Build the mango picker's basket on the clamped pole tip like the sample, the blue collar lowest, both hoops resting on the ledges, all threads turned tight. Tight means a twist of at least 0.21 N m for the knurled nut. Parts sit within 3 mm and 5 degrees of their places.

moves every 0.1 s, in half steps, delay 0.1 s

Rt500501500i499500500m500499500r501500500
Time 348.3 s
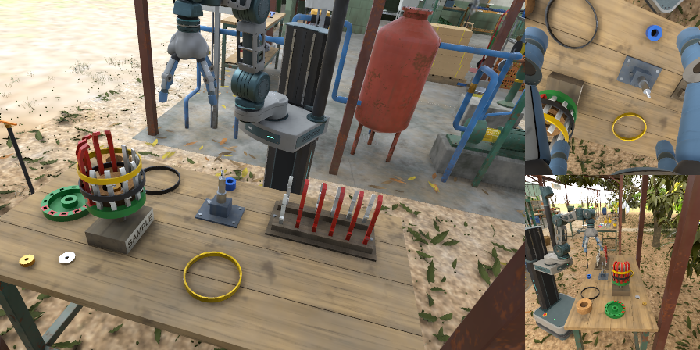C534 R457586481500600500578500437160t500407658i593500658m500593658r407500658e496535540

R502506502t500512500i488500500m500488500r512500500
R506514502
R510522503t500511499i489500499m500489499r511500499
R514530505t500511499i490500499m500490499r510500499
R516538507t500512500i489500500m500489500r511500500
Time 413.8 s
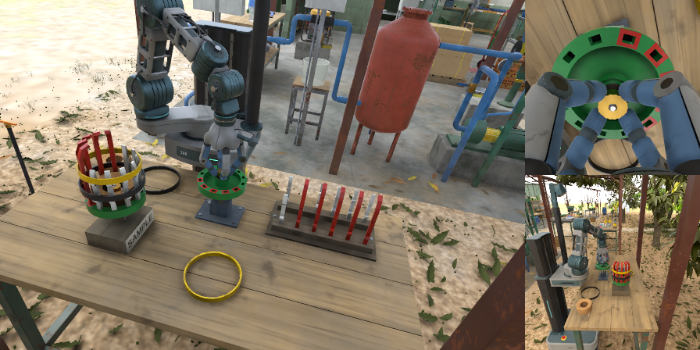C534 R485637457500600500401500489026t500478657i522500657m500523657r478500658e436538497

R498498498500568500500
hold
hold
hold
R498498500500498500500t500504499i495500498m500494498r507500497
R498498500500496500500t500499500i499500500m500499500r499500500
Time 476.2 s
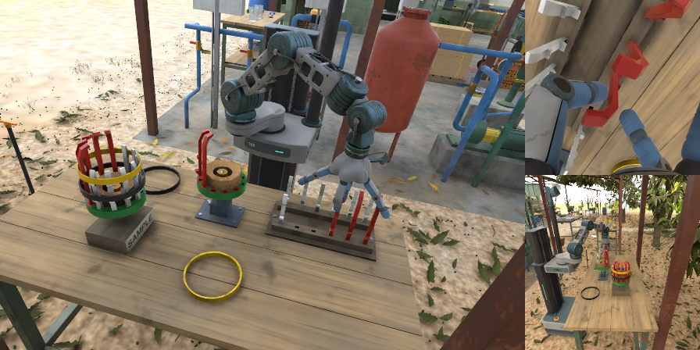C534 R571640434500600500451500413024t500481658i624500638m500524657r376500638e525553485

Rt500505500m500496500
Rt500505500m500496500
Rt500505500m500496500
Rt500505500m500496500
Rt500505500m500496500
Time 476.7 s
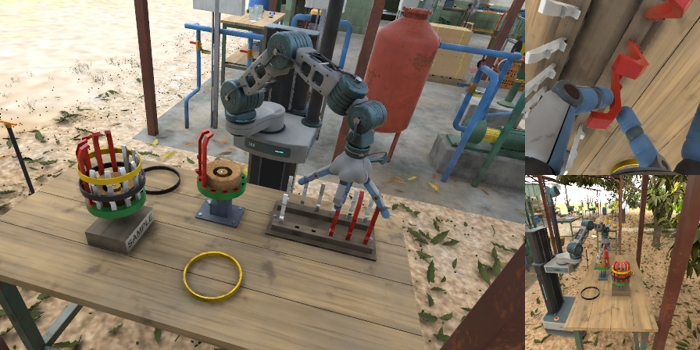C534 R571640434500600500451500413010t500489658i624500638m500518657r376500638e525553485

Rt500505500m500495500
Rt500504497i499500501m500493496r501500501
Rt500507494i497500503m500486492r506500505
Rt500510492i494500505m500481488r507500506
Rt500510494i493500505m500483490r507500505
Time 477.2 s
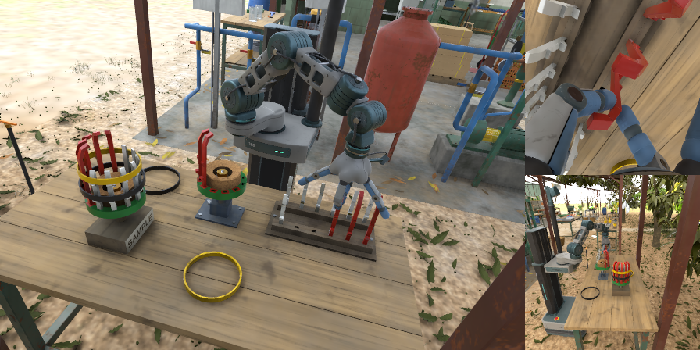C534 R571640434500600500450500413004t500492656i622500639m500515657r379500641e525553485

Rt500508496i493500505m500487493r507500505
Rt500504499i493500505m500493497r507500505
R500496500i494500505r507500505
R500476500i494500504r507500505
R496454500i493500504r507500504
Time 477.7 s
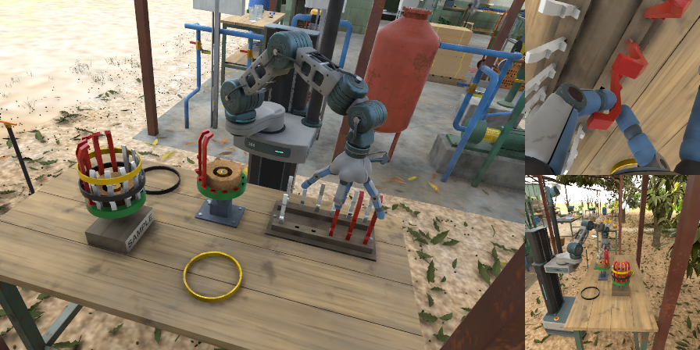C534 R571639434500600500450500413004t500492657i612500647m500515657r389500648e525553485

R482444499500498498500i493500504r507500504
R462446496500494500500i495500503r508500504
R429450490500490500500i496500503m500491496
R405456486500486500500t500505497i496500503m500490495r505500503
R389460484500484500500t500507496i495500503m500488494r504500502
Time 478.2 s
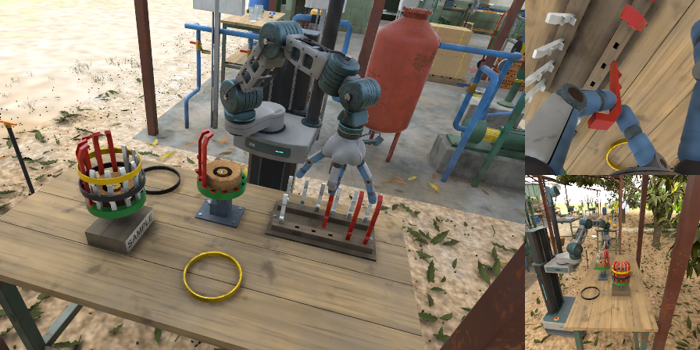C534 R560626432500600500455500410004t500492657i604500652m500515657r400500654e518548488

R385462483500482500500t500508496i494500503m500486493
R383462483502482500500t500509495m500484491
R383462483502482502500t500510494m500482490
R383464485500482502500t500511493m500480488
R383464489500484500500
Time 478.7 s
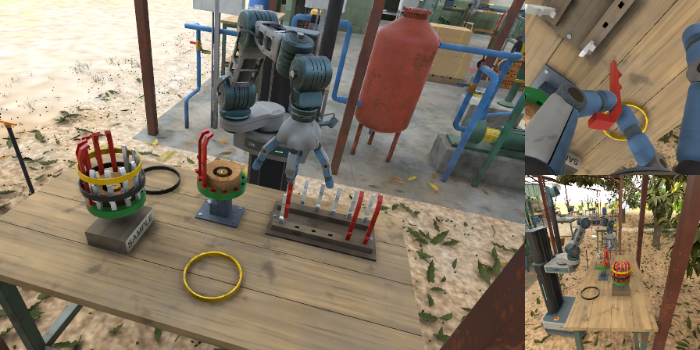C534 R529615427500600500471500404003t500493656i598500655m500515657r403500656e502544493

R381466495500488500500
R382466501500492502500
R385466515e453502527
R387470529500504500500e450498535
R399480548500516500500
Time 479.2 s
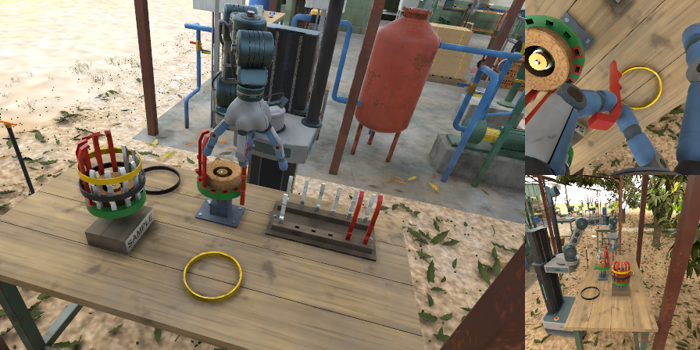C534 R497606428500600500479500402002t500493656i598500656m500514656r403500656e489543499

R417488559500524500500
R443496557500526502500t500509495m500483490
R465502546502524500500t500511494m500481489
R485504525502514500500t500509495m500482490
Rt500508496m500484492
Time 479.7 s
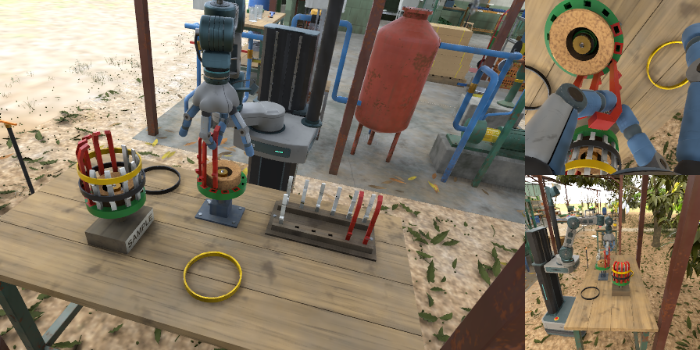C534 R480604441501600500460500408003t500493656i598500656m500514656r403500656e480539513

Rt500504498i499500501m500491495r501500501
Rm500492496
Rt500504498
R500504498500502500500r499500500
R498508496
